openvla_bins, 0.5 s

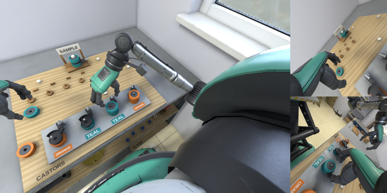R -143 8 452, -9 54 83, -73 54 -43, 49, tips 15 13 125, 24 78 126, 6 76 125, -10 42 56, -22 42 51. L -394 30 364, -8 54 83, 28 82 -51, 60, tips 15 -9 124, 24 -84 125, 6 -84 126, -10 -40 66, -21 -39 59. Base. Camera 498, 7 -55 -83

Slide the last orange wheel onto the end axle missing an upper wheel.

104 48 147 123 160 177 160 128 127 128 128 130 128 128 131 128 128 127 133 128 126 132 115 193 120 122 168 186 159 128 128 128 128 128 128 128 128 128 128 128 128 128 128 128 128 128 128
